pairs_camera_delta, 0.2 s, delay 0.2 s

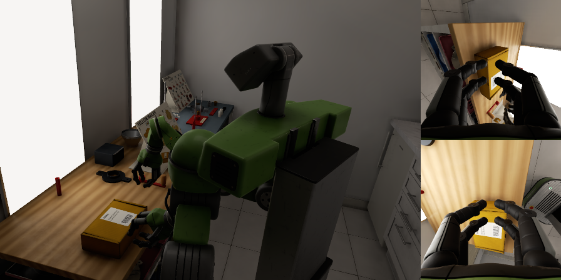R -268 166 1275, -32 84 44, 91 39 -10, 12, tips 19 -14 146, 18 14 147, -18 14 147, -18 -14 146. L -234 299 1007, -77 43 47, -54 -83 -13, 14, tips 19 15 147, 18 -15 146, -18 -15 147, -18 15 146. Base. Camera 848, 8 -91 -40

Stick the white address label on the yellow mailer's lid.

done
